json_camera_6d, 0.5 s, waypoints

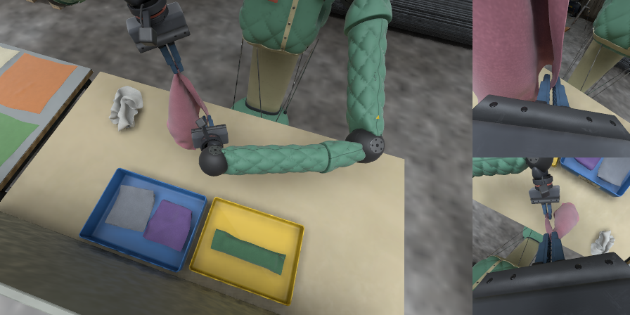R -145 -222 524, 13 44 89, -93 37 -5, 4. L -102 -134 757, -19 -69 70, 98 -16 11, 7. Base. Camera 847, 4 -39 -92
{"right": {"position": [-0.145, -0.222, 0.524], "rotation": [0.353, 0.816, -0.457, -0.926, 0.373, -0.049], "gripper": 0.004}, "left": {"position": [-0.102, -0.134, 0.757], "rotation": [-0.038, -0.705, -0.708, 0.980, -0.164, 0.110], "gripper": 0.007}, "base": [0.000, 0.000, 0.000]}

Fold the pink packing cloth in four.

{"right": {"position": [-0.146, -0.222, 0.524], "rotation": [0.353, 0.816, -0.457, -0.926, 0.374, -0.049], "gripper": 0.007}, "left": {"position": [-0.102, -0.134, 0.760], "rotation": [-0.041, -0.705, -0.708, 0.981, -0.165, 0.107], "gripper": 0.002}, "base": [0.000, 0.000, 0.000]}
